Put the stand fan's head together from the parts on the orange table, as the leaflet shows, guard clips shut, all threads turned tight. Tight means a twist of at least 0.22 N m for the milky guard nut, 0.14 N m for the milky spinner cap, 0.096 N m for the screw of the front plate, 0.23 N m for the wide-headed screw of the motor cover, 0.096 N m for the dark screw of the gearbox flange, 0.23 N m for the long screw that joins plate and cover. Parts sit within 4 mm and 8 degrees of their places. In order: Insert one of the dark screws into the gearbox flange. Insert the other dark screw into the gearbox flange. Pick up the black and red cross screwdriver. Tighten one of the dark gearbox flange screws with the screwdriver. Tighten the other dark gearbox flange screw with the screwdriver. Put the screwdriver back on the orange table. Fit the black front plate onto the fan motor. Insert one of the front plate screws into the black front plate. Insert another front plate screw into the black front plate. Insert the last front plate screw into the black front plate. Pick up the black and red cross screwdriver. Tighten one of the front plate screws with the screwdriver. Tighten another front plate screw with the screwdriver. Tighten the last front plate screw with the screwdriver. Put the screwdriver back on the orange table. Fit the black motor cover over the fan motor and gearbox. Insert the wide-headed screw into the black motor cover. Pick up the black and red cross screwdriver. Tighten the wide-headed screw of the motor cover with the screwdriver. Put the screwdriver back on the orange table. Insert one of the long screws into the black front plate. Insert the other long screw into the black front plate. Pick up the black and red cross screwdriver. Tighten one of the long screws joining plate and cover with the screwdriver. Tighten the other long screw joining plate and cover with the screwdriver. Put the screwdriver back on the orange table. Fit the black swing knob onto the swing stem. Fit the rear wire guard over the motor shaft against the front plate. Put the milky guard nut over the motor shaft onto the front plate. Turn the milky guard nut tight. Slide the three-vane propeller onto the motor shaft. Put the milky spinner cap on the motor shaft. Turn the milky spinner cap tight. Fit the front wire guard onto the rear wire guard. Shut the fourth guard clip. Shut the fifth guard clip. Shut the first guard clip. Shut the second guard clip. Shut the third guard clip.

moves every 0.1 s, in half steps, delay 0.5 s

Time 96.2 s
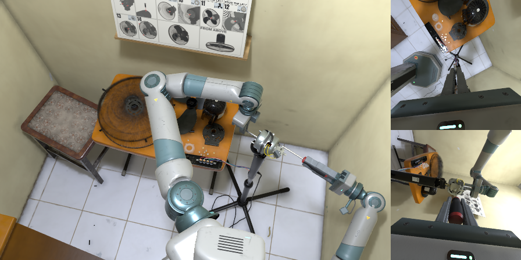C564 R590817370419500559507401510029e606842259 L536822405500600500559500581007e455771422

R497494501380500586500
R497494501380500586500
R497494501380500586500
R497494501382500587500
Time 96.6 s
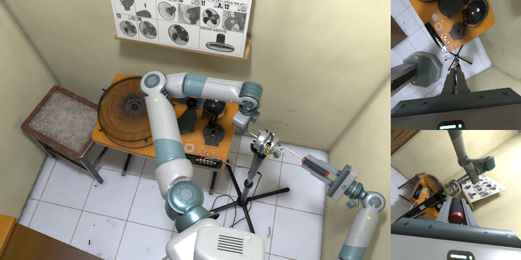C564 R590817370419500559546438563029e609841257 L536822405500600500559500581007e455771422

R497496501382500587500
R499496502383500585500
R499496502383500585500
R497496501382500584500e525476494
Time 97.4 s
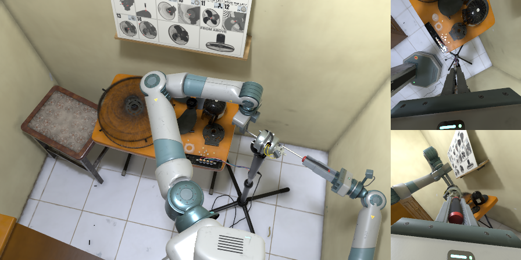C564 R591816371419500558536579549029e618834253 L536822405500600500559500581007e454771422

R497498501383500585500
R497498501383500585500
R497498501380500586500
R496498500380502586500
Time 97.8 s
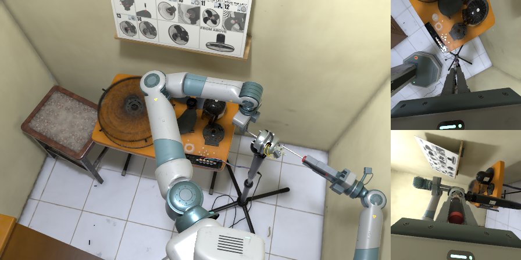C564 R591817371419500559492599488029e622831251 L536822405500600500559500581007e454770422

R497498498382502584500
R495498497382502584500
R495498497383500585500
R495498497382500587500
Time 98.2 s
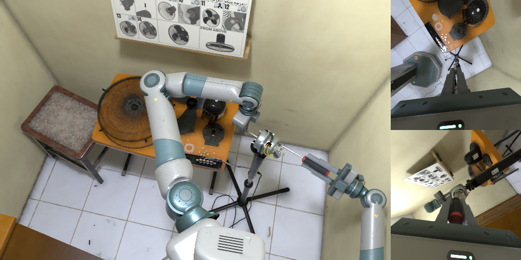C564 R591817371419500558453560435029e627825249 L536822405500600500559500581007e454770422

R495498497380500586500
R495496497386500580500
R495496497416500559500
R499498497500500500500 L499498497
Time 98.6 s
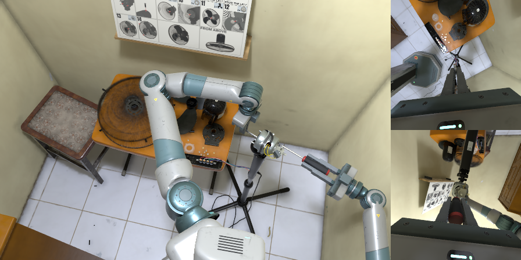C564 R591817371419500559442485420029e632818247 L536822405500600500559500581007e454770422

hold
hold
hold
hold
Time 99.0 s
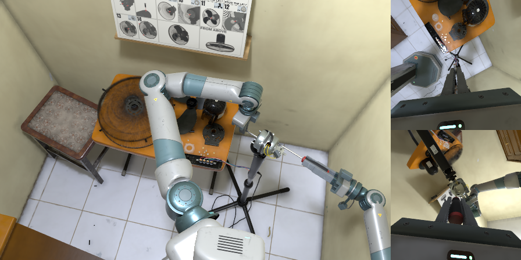C564 R591817371419500559455435439029e635813246 L536822405500600500559500581007e454770422

R503498495
R505498492
R507498493
hold
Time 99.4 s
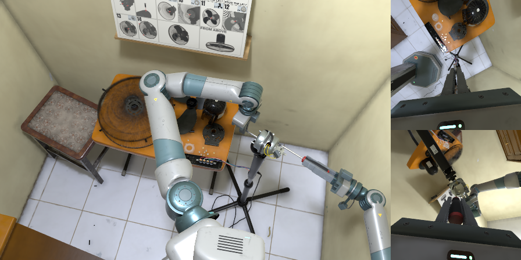C564 R591818371419499559456434439029e635813246 L536822405500600500559500581007e454769422

hold
hold
hold
R503496495e493510503
Re483530504
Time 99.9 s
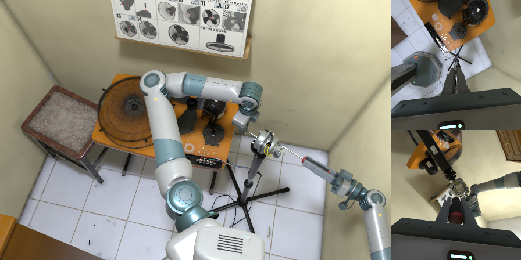C564 R591818371419499559456434439029e635813246 L536822405500600500559500581007e454770422

Re470550507
Re462562512
Re455564515
Re452564517
Re448562522
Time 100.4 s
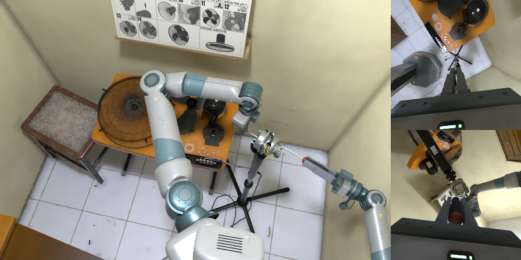C564 R592818370419500559456434439029e634814245 L536822405500600500559500581007e454769422

Re445562524
Re443560528
Re439556533
Re436552538
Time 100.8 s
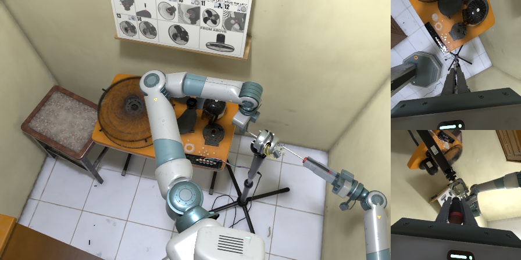C564 R592818370419500559456434439029e628824247 L536822405500600500559500581007e454769422

Re434546541
Re441538538
hold
hold
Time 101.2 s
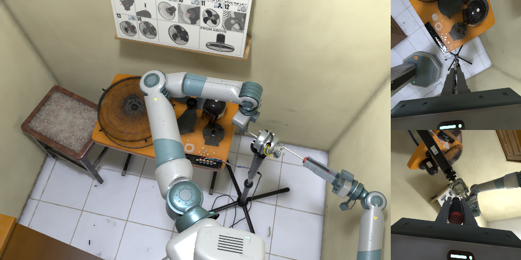C564 R591818370419499559456434439029e620834250 L536822405500600500559500581007e454770422

R499498497
hold
hold
hold
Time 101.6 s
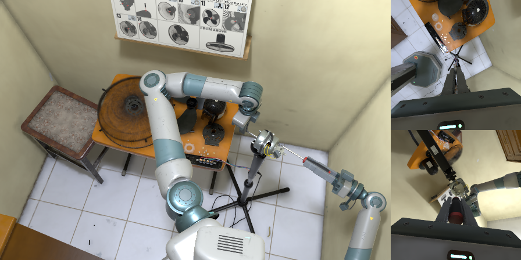C564 R591818370419499559456434439029e611840256 L536822405500600500559500581007e454770422

R499498497536500473500
R501498498572502448500
R500496500602502427500e477508521
R500496500615502418500
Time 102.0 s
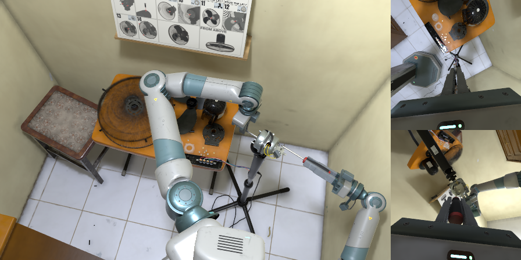C564 R592818370419499559456434439029e610841256 L536822405500600500559500581007e454770422

R500496500618502413500
R503496499618502413500
R501496498619502412500e482502522
R500494500621500413500
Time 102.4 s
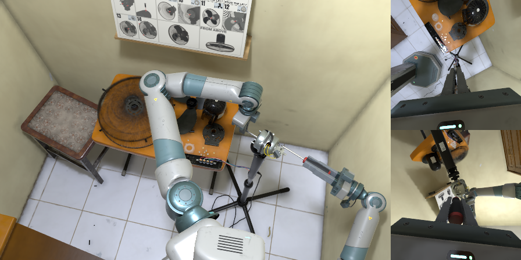C564 R592818370419499559445465424029e608842257 L536822405500600500559500581007e454770422

R498494499621500413500
R499494497620502414500
R499494497620502414500e482504517
R499494497621502413500
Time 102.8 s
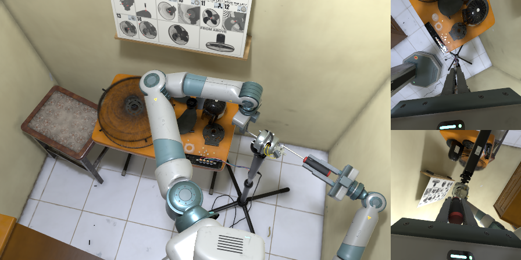C564 R592817371420499559446542427029e605843260 L536822405500600500559500581007e454769422

R498494496621502413500
R498496496621502413500
R496496495621500413500e486502515
R499496494621500413500
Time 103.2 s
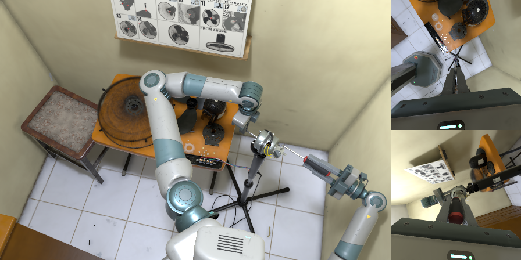C564 R592817371419499559479594474029e602843262 L536822405500600500559500581007e454769422

R499496494619502412500
R497496493619502412500e488502511
R496496495621502413500
R496498495621500413500
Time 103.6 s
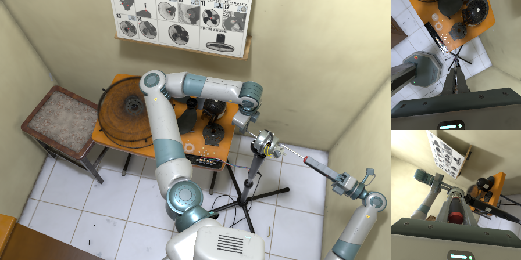C564 R592817371419499559526589537029e600844264 L536822405500600500559500581007e454769422

R496500495620500414500
R499500494620500414500e491500511
R499500494621502413500
R498500496619502412500
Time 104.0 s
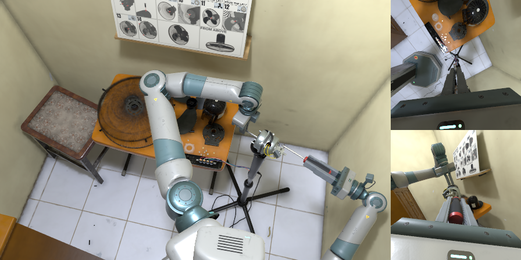C564 R592816370419499559557529577029e598845265 L536822405500600500559500581007e454770422

R498500496619502412500e491498511
R499500497619500412500
R499500497621500413500
R499502497613500417500
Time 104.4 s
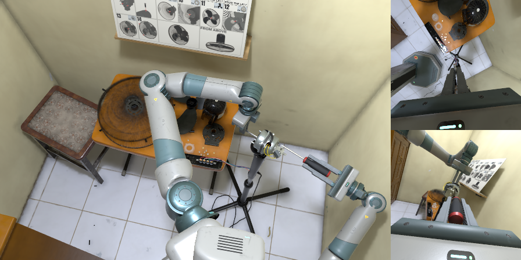C564 R591817370419499559552451570029e596845266 L536822405500600500559500581007e454770422

R499500497583502439500
R499500497548502464500
hold
hold
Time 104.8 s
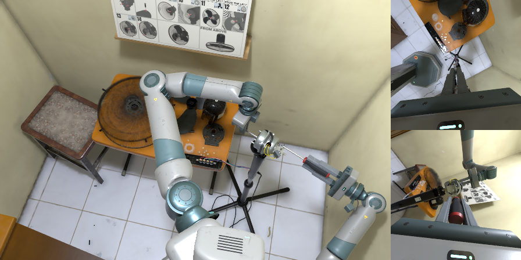C564 R591817370419499559516403520029e595845267 L536822405500600500559500581007e454769422

hold
hold
R497498498
R496498500e495496511
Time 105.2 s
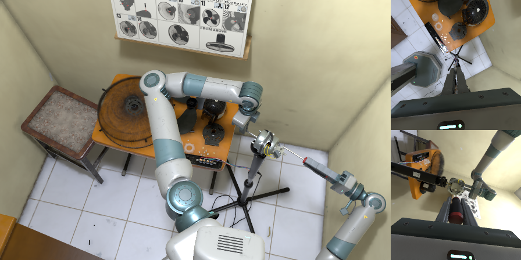C564 R591817370420500559489402485029e595846267 L536822405500600500559500581007e454769422

R492496502
R490496505
R491496504
hold
R496498500
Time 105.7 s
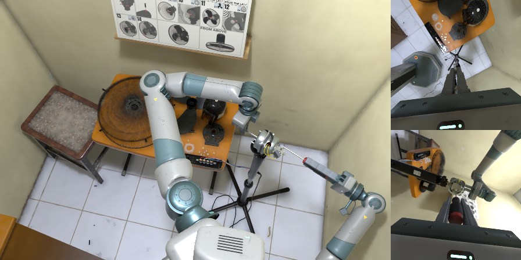C564 R591818370420500559489402484029e594846267 L536822405500600500559500581007e454769422

hold
hold
hold
R494498501495500504500
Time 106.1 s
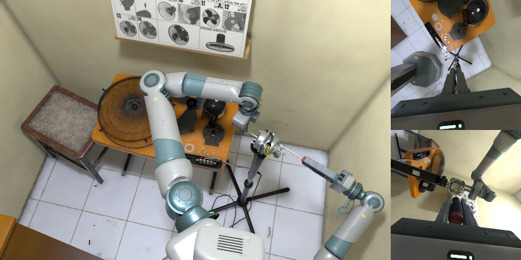C564 R590817371420499559489402484029e593846268 L536822405500600500559500581007e454769422

R494498501465498525500
R493496500432498549500
R493496500403498569500e506496501
R493496500390498578500
R493496500384498583500
R493496500383498585500e506498499
R493496500383498585500
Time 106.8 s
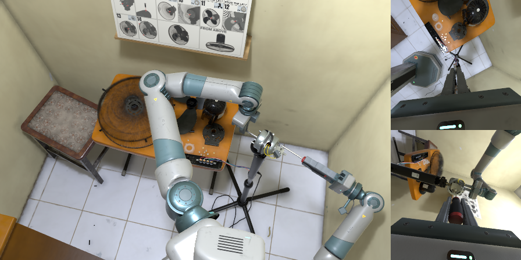C564 R590817371419499559500400498029e594846268 L536822405500600500559500581007e454769422

R493496500383498585500
R493496500383498585500e506496499
R493496500383498585500
R494496501383498585500
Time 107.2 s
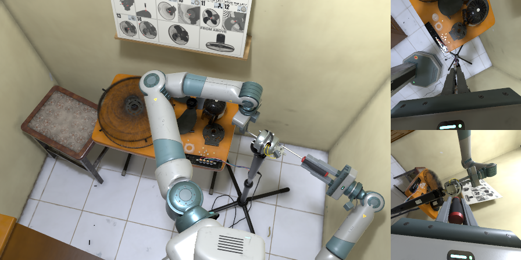C564 R590817371419499559540425553029e595846267 L536822405500600500559500581007e454769422

R494496501383498585500e507494500
R494496501380498586500
R494496501380498586500
R494496501382498584500e509496496
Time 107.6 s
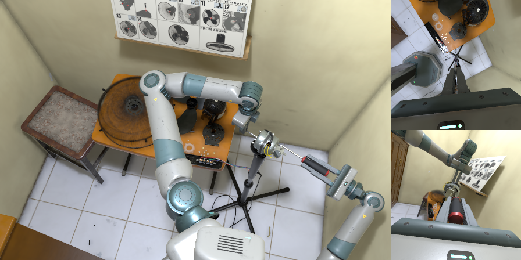C564 R590817371419499559559493580029e596846266 L536822405500600500559500581007e454770422

R494496501383498585500
R494496501383498585500
R494496501383500585500
R494496501383500585500e510494495
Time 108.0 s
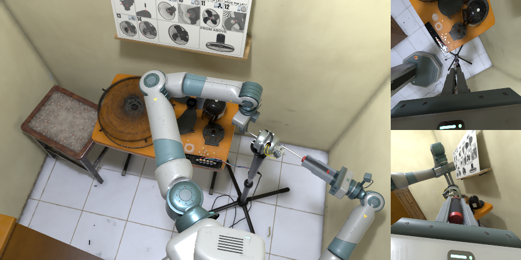C564 R590817371419499559544566561029e597845265 L536822405500600500559500581007e454769422

R494496501383500585500
R494498501382500587500
R494498501382500587500e512496496
R494498501382498587500
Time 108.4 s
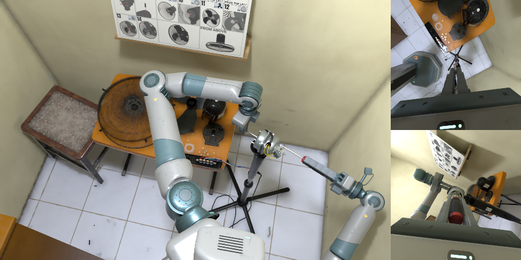C564 R590817371419499559503600506029e600845264 L536822405500600500559500581007e454770422

R494498501383498585500
R494498501383500585500
R493498500382500584500e517492492
R493498500382500584500
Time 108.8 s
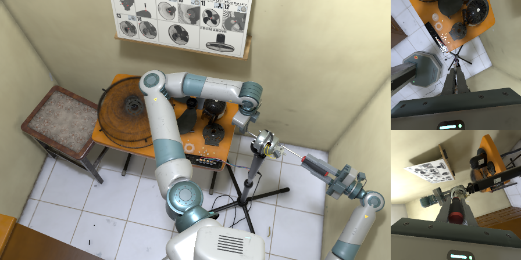C564 R590817371419499559461576448029e601844262 L536822405500600500559500581007e454769422

R493498500382498584500
R493498500383498585500
R493498500388498581500e517490492
R493498500416500559500
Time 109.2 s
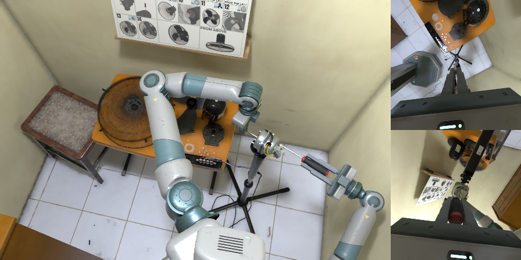C564 R590817371419499559441507420029e604843260 L536822405500600500559500581007e454770422

hold
R493498500479500515500
hold
hold
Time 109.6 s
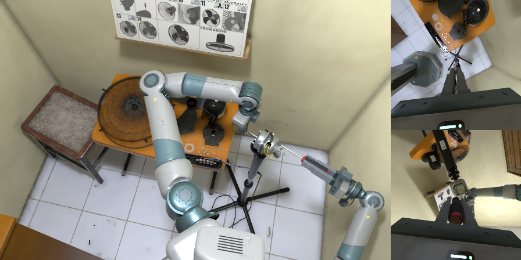C564 R590817371419499559456435438029e607842258 L536822405500600500559500581007e454770422

hold
R500496496
R505496492504500493500
R507496493534500472500
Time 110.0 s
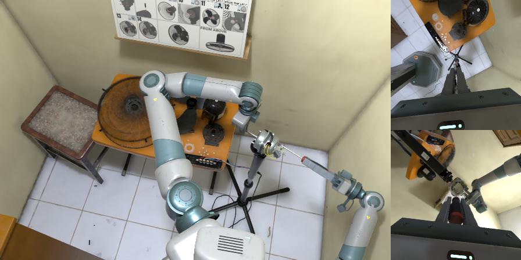C564 R590817371419499559467418453029e608842257 L536822405500600500559500581007e454770422

R507498493570500449500
R505498496597500431500e481506516
R499498497610502422500
R498496499615502418500
R499496497615502414500e479506518
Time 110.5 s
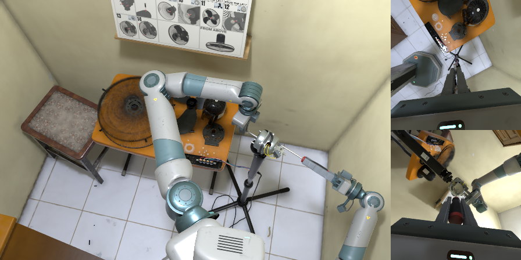C564 R591817371419500559464421450029e608841257 L536822405500600500559500581007e454770422

R501496498617502415500
R501496498617502415500
R499496497617502415500
R499496497617502415500e484502518
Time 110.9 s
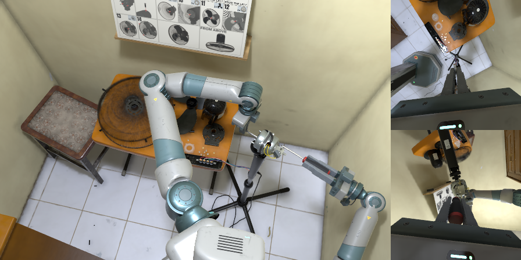C564 R591817371419499559443477421029e606843259 L536822405500600500559500581007e454770422

R499494497617502415500
R498496496617500415500
R499496497617502415500
R498496496617500415500e486502515
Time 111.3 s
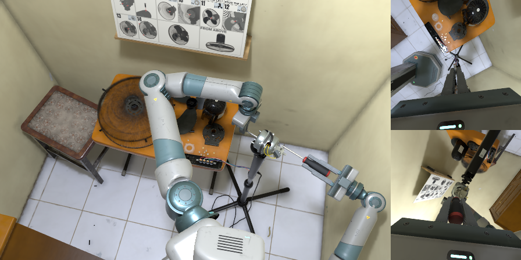C564 R591817371419499559449552432029e603844261 L536822405500600500559500581007e454770422

R498496496617502415500
R498496496617502415500
R498498496617500415500
R499498494617500415500e487498513
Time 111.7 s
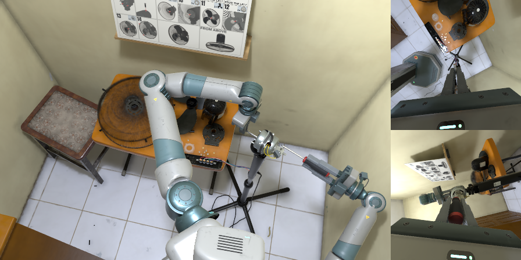C564 R591817371419499559485597481029e601844263 L536822405500600500559500581007e454770422

R499498494617500415500
R498498496617502415500
R498498496617502415500
R498498496617500415500e491500511
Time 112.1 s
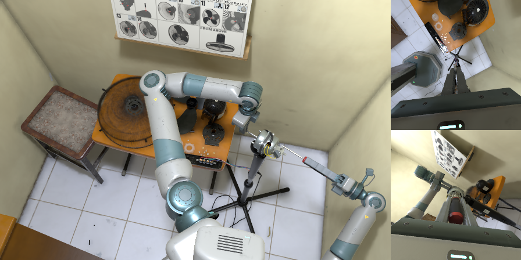C564 R591817370419499559530586542029e599845265 L536822405500600500559500581007e454770422

R499500497617500415500
R499500497617500415500
R499500497617500415500e491498511
R498498496617502415500
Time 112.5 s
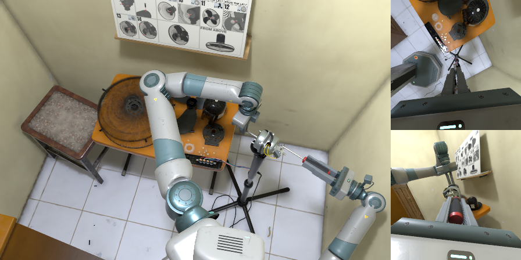C564 R591817370419499559557524578029e597845266 L536822405500600500559500581007e454770422

R498498496617502415500
R499500497617502415500
R499500497617500415500e495496508
R501500498612500419500
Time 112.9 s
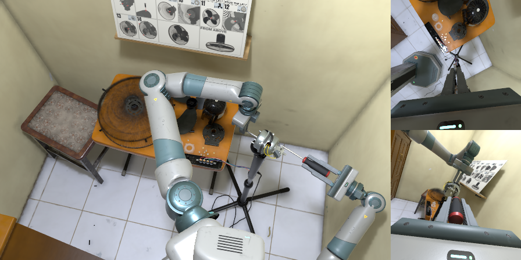C564 R591817370419499559548440565029e595846267 L536822405500600500559500581007e454770422

R499498497582500440500
R499498497548500464500
hold
hold
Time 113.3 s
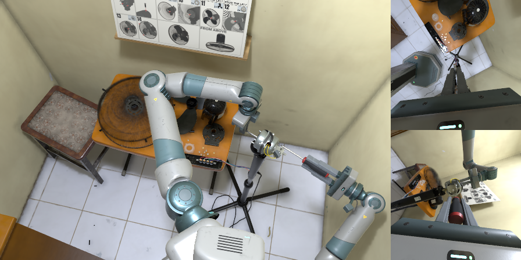C564 R591817370419499559515403519029e594846268 L536822405500600500559500581007e454770422

hold
hold
R499496497500502500500
hold
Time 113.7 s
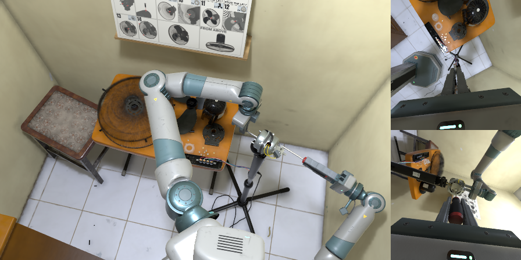C564 R591817370419499559489402484029e594846268 L536822405500600500559500581007e454770422

R501496498
hold
hold
hold
R498496499499500497500
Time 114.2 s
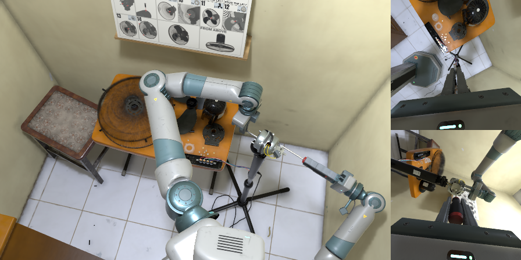C564 R591817370419500559488402483029e594846268 L536822405500600500559500581007e454770422

hold
R497496498
hold
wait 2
R499498497499498502500
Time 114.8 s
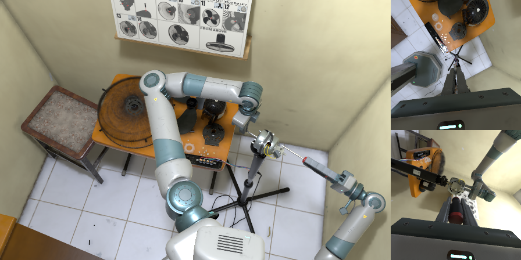C564 R591817370420500559488402484029e594846268 L536822405500600500559500581007e454770422

R499500497
hold
hold
hold
R499496497
